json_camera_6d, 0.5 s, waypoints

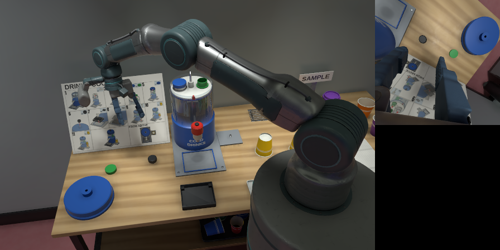R -242 -18 1184, 13 88 46, -94 26 -24, 62. Base. Camera 936, -6 -77 -64
{"arm": {"position": [-0.242, -0.018, 1.184], "rotation": [0.330, 0.402, -0.854, -0.935, 0.260, -0.239], "gripper": 0.062}, "base": [0.000, 0.000, 0.000]}

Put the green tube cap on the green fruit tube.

{"arm": {"position": [-0.317, 0.094, 1.220], "rotation": [-0.241, 0.489, -0.839, -0.970, -0.158, 0.186], "gripper": 0.062}, "base": [0.000, 0.000, 0.000]}
